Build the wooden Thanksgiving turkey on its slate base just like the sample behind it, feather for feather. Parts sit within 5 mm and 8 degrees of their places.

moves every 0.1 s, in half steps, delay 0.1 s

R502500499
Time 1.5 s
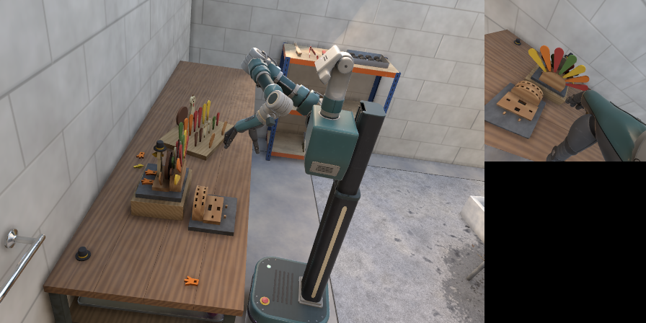C533 R524676549501600500401501515096t515488623i521606624m504606625r487607622l472604602e532621626

B500502501
B499507503
B498514507
B496521510
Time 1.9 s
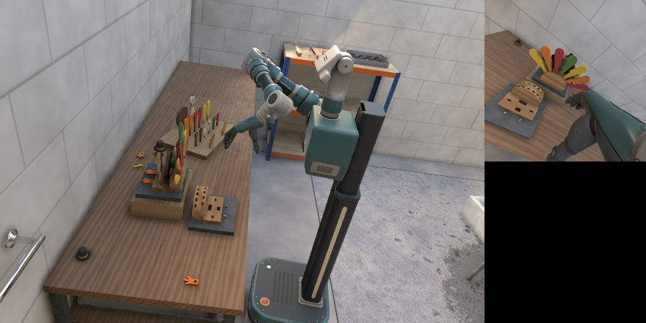C533 R524676546501600499401501515096t515488623i521606624m504606625r487607622l472604602e531621623

B495528514
B494535517
B493542520
B492547523
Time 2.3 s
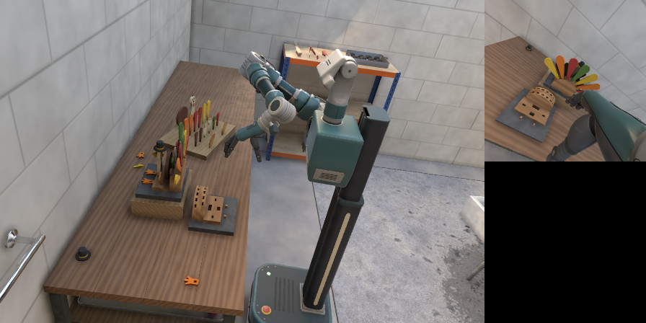C533 R525676531501600499401501511096t515488623i521606624m504606625r487607622l472604602e529621611

B491552525
B490557528
B489562530
B488566532
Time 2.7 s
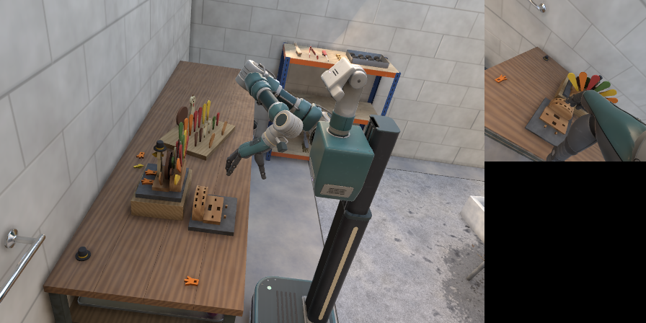C533 R528676503501600499400501504096t515488623i521606624m504606625r487607622l472604602e527621584

B488569533
B487571534
B487573536
B486574536
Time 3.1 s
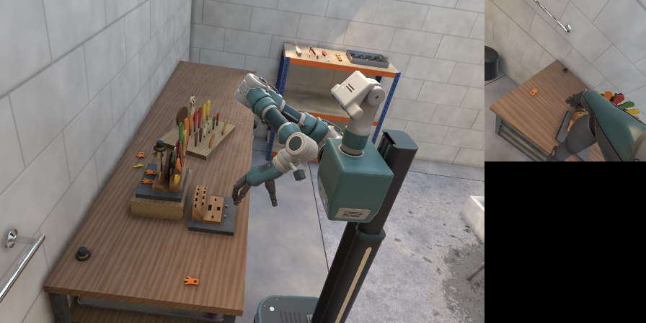C533 R537676463501600500400501493096t515488623i521606624m504606625r487607622l472604602e527621539

B486575537
B486575536
B486574536
B487572535
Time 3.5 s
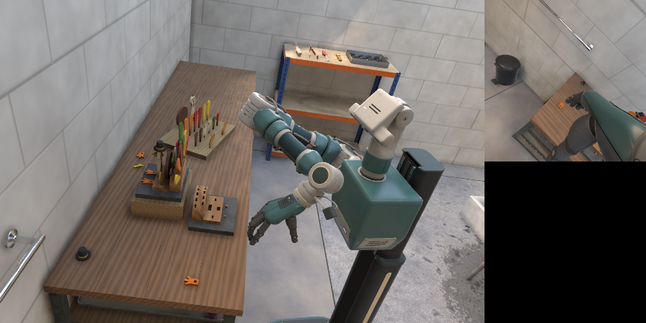C533 R549676425501600500401501483096t515488623i521606624m504606625r487607622l472604602e531621500

B487569534
B488566532
B489563530
B490559528
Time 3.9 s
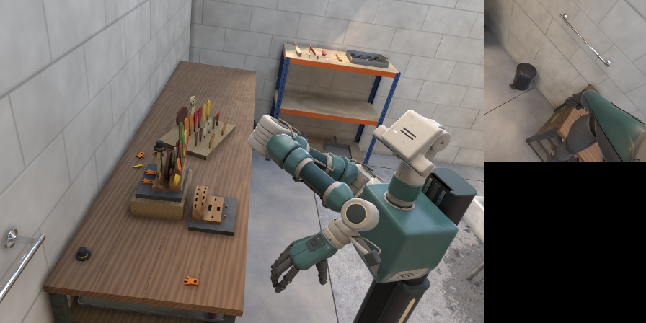C533 R561676396501600500403501475096t515488623i521606624m504606625r487607622l472604602e537621474

B491554526
B491548524
B492542521
B494536518
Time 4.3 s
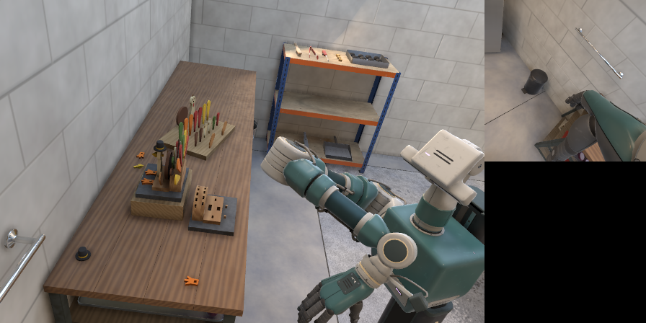C533 R574676371501600500405501468096t515488623i521606624m504606625r487607622l472604602e544621445

B496530514
B497523511
B497516508
B498509505
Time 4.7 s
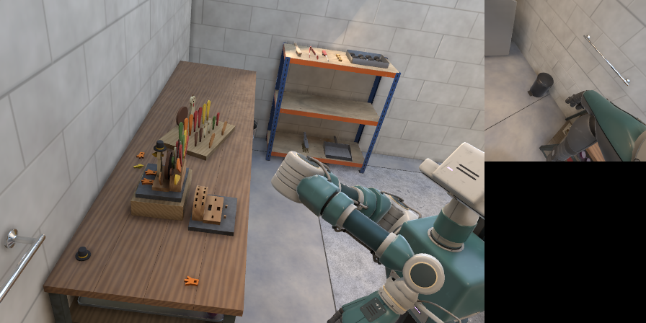C533 R582676358501600500407501464096t515488623i521606624m504606625r487607622l472604602e550621430

hold
hold
hold
hold
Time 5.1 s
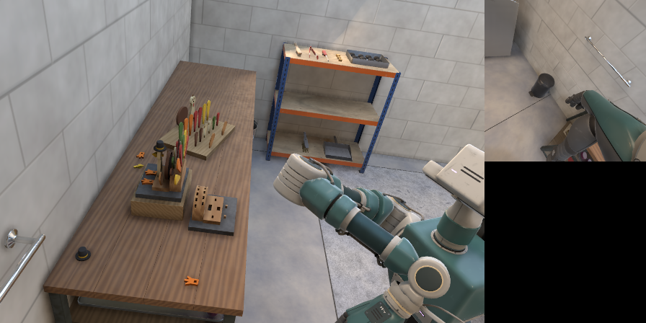C533 R583676356501600500407501464096t515488623i521606624m504606625r487607622l472604602e551621427

hold
hold
Rm500499500
Ri498500500m500485500r500492501l500499501
Ri496500500m500453485r500462496l502480507
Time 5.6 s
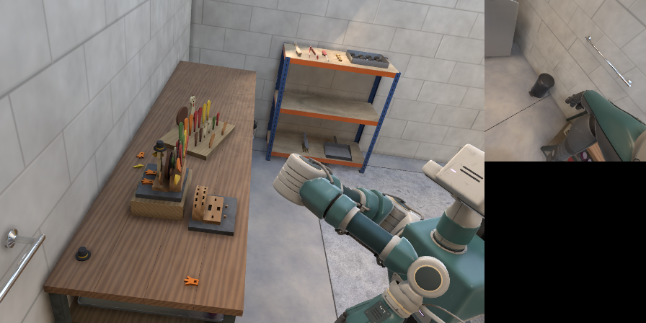C533 R583676357501600500407501464096t515488623i521606624m504605625r487606622l472604602e551621427

Ri495500500m501445465r502437471l505448498
Rm502459453r502447450l507438471
Ri498500500m502483465r502475452l505460452
Rl502487464
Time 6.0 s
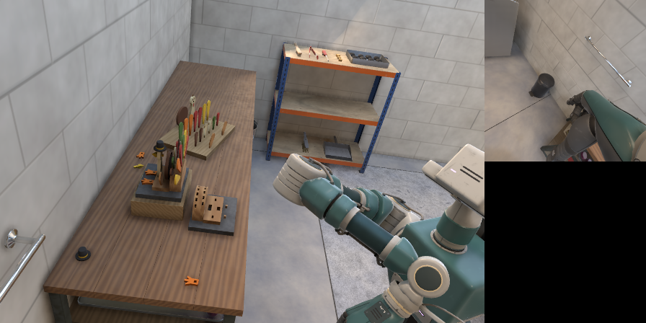C533 R583676356501600500407501464071t515488623i516604624m506545580r489540576l479538578e551621427

Rr501500492l500500483
Rr501500498
Rm500500499r500500498l500501497e507484506
Rl501501499e523452514
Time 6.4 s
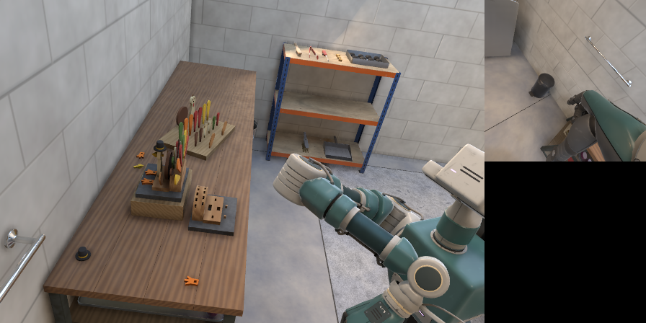C533 R583676356501600500407501464072t515488623i515605624m506543575r490540567l478538561e551620427

Re540428521
Re550420522
Re555424519
Re560426516
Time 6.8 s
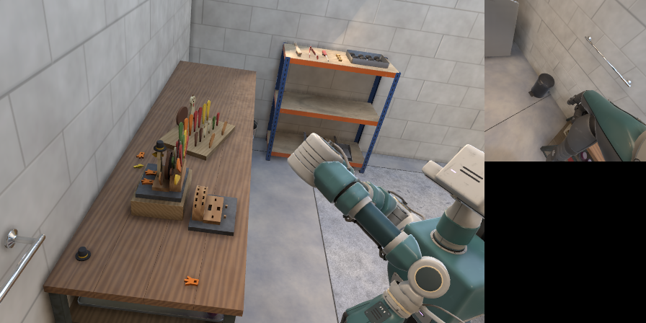C533 R583676356501600500407501464072t515488623i515606624m506544574r490540566l479539560e558609430

Re565430513
Re570434511
Re573438507
R502500501e578442504
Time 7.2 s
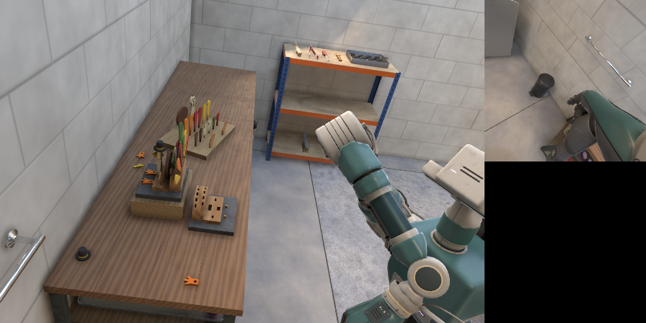C533 R583676356501600499407501464072t515488623i515606624m506544574r490540566l479539560e570594433

R500496500t500502501i500498501e576450504
R494478500500504494500t500507502i500493502e543472518
R485460500498508485500t500512501i500488501e499496535
R468454502494520467500t500513501i500488501
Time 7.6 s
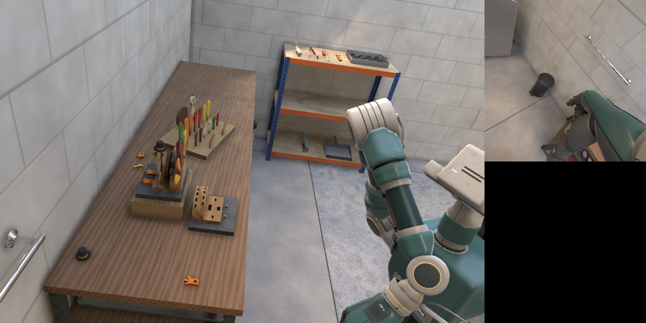C533 R582674356504600499406503466065t515492624i515599626m506544574r490540566l479539560e584585434

R454464502492530452500i499492498
R449484503489534441500i499491490
R456506503488534437500i500489483
R467518499484532436500t500500497i501490484
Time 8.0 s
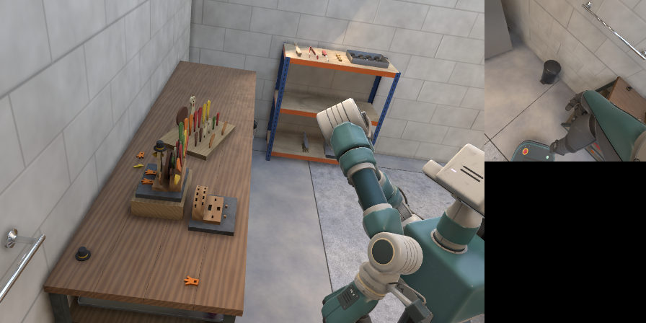C533 R574668356536593489407533483044t515504626i515584620m506544574r490540566l479539560e572591444

R476520496482530435500t500505493i502491491e431574541
R483512493480528437500t500510485i501497497
R486504492480528437500t500511484i500497500
R485492488477528438500t501510488
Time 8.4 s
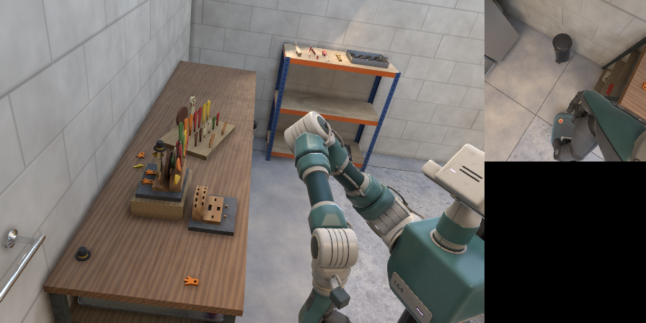C533 R570669355568566468429570494031t516512615i517574607m506544574r490540566l479539560e558606453

R481482485474528437500t499500501i500498500l500500499
R476468483471528438500t500504501i501492498m500500498r500500498l500500498
R469460483471530438500t500502498i500499500m499500500r501500500l500500499e474572541
R461450483472532441500t501505497i501496499m500500499r500500499
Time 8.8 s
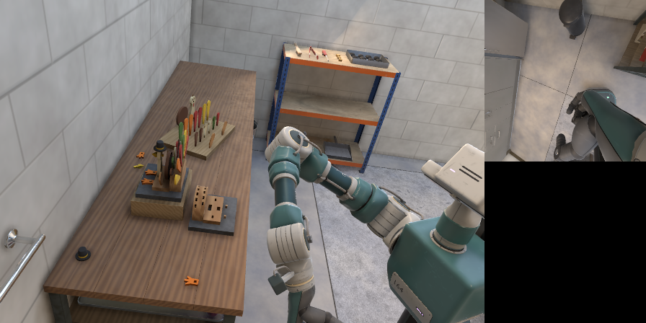C533 R566663351580525445464593489023t515518610i517569607m506544573r490540565l479539559e549622462

R455446484470534442500t501510495i501492497m500500497r500501498l500500498
R443442489470536442500t501501499i500503501m500500501r500500501l500500501
R431440494470536444500m500500502
R419440501471538445500i499507502r500500502
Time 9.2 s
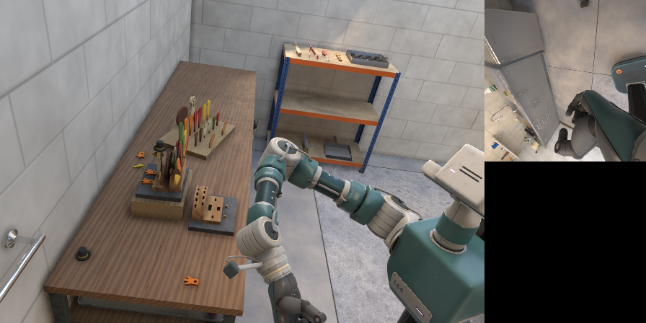C533 R554650348566482427499597475016t517524606i517568607m506543573r490540565l479539559e545635469

R412442505473540445500
R404448511475540448500e501544527
R401454515476540450500e502540523
R399462522478538451500e504538524
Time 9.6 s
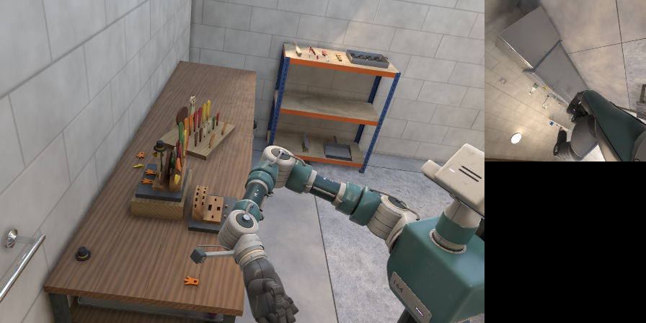C533 R534638349532449420524586455021t517521606i517572608m506544574r490540566l479539560e545645475

R397468528478538451500e505540526
R396476534480538453500
R396484538483538454500
R399496543485538455500
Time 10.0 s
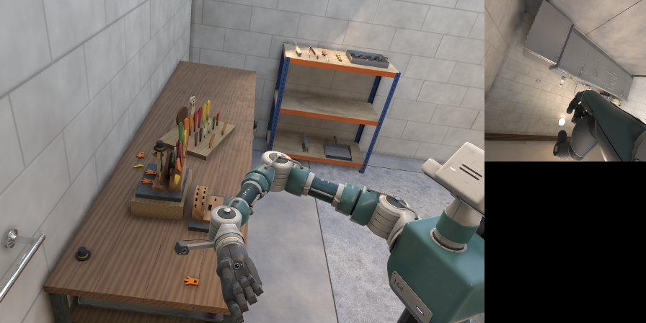C533 R511632356491434425536568436021t517521606i517572608m506544574r490540566l479539560e546652480

R400502550485538457500
R403512553487536455500
R406518555489534456500
R410524558489534456500
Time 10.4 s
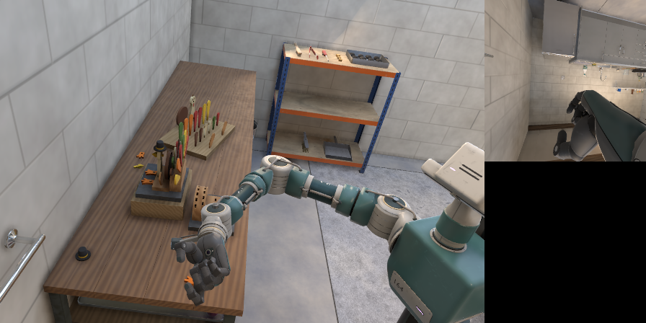C533 R488633366453437438537550422021t517521606i517572608m506544574r490540566l479539560e547658484

R413530561489534456500
R418540565492534454500
R425548569492534454500
R434556569494534453500
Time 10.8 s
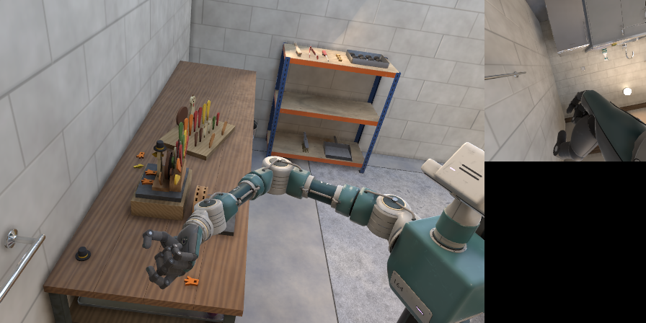C533 R469641380423453456531533411021t517521606i517572608m506544574r490540566l479539560e549660487

R439562571494532453500
R448564571494530453500
R454574572495530451500
R463578575495530449500
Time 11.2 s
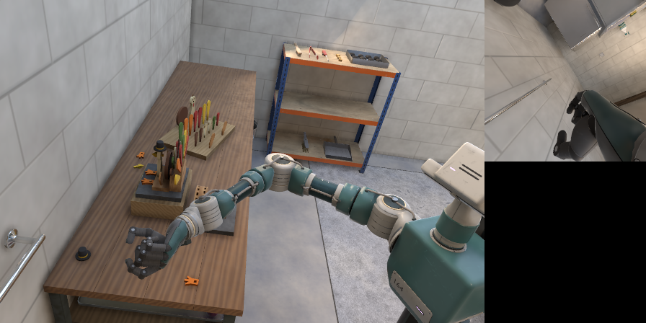C533 R456655395405481476520521404021t517521606i517572608m506544574r490540566l479539560e551660491

R474582574495528449500e509476513
R485586572496528447500
R495592571496526447500
R504590569496524445500
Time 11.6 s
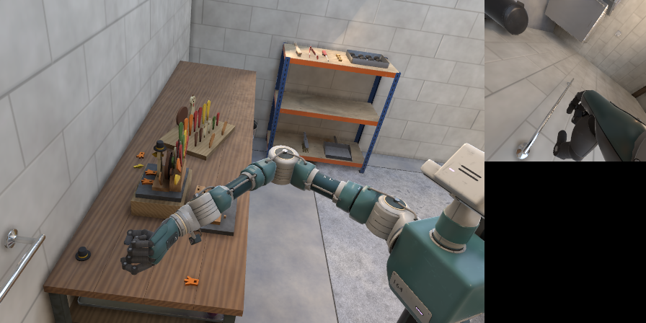C533 R450674411401516495507513401021t517521606i517572608m506544574r490540566l479539560e553655494

R512594570494524445500
R524590564495522443500
R538592560493520440500
R550586553493518440500
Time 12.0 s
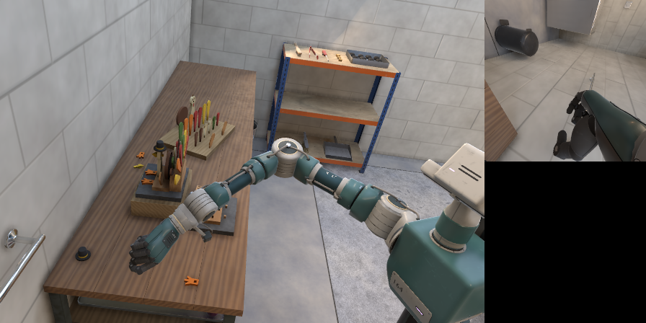C533 R453694425415552508496509400021t517521606i517572608m506544574r490540566l479539560e555650496

R557582549491516442500
R544554530494510461500
R522520512496504482500
hold
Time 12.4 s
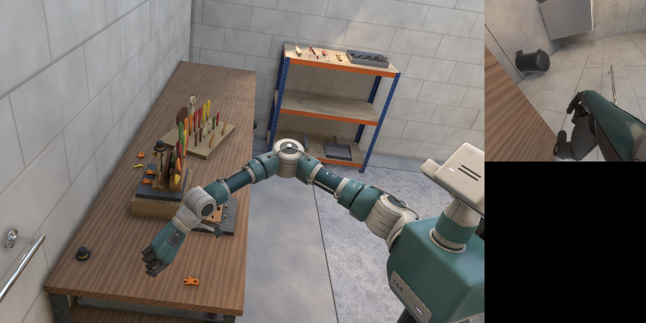C533 R463709434437577512490506401021t517521606i517572608m506544574r490540566l479539560e558652500

hold
R503498497
R515512506499502489500
R542540522494508467500
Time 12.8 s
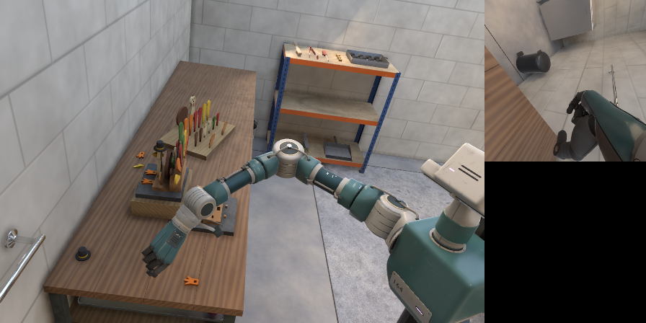C533 R463709433438578511490506401021t517521606i517572608m506544574r490540566l479539560e558652500

R568562533489510447500
R586568536486510438500
R591562531484508438500e510518511
R593552523482504437500
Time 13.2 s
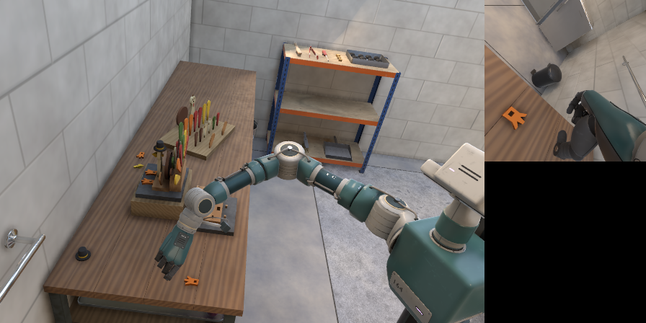C533 R478721440470595508486503401021t517521606i517572608m506544574r490540566l479539560e560656502

R579542515483502448500
R552536508489502466500
R524528502496502484500
R510514501
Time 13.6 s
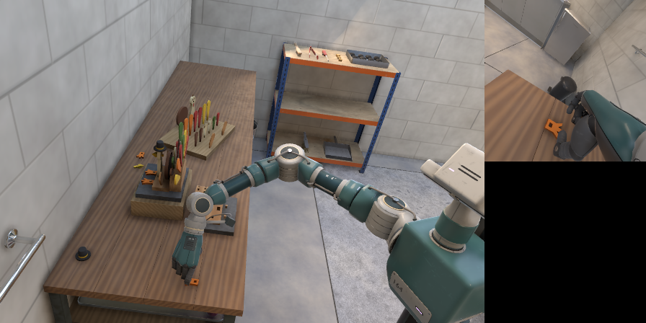C533 R492730442500600498484498401021t517521606i517572608m506544574r490540566l479539560e561659504

hold
hold
R502498499
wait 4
R505498497
hold
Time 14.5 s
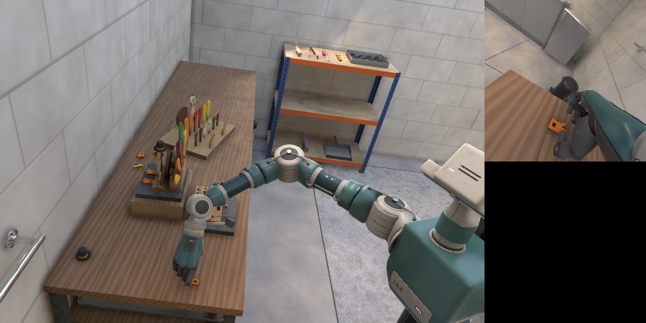C533 R492731442501600498484499401021t517521606i517572608m506544574r490540566l479539560e561660504

R504496499
hold
hold
hold
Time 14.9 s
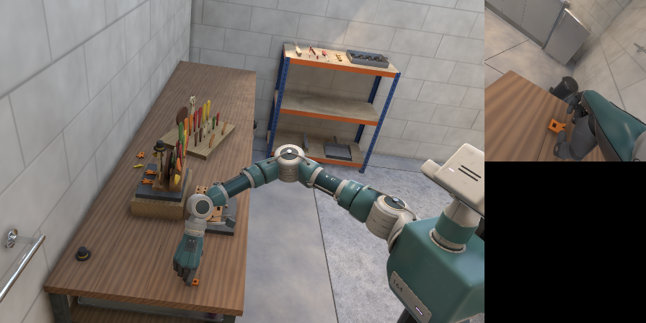C533 R492731442501600498484499401021t517521606i517572608m506544574r490540566l479539560e561660504

R510520503500496500500
R515538506500492500500
R515544506
R506532502t500502500i500498500
R502520499i500497499m500500499l500500499
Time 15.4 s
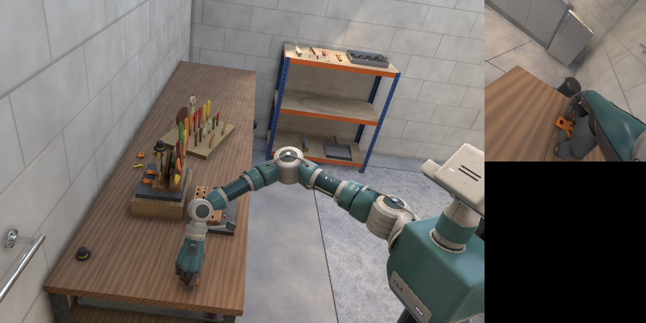C533 R494737443501600498488498401021t517521606i517572608m506544574r490540566l479539560e561662504

R502512499i500498500m501500500l501500500
Rt500502499i500498499m500500499
Rt500501500i500500501m500500501
R502500499500498500500t500501500i500498500m499500500
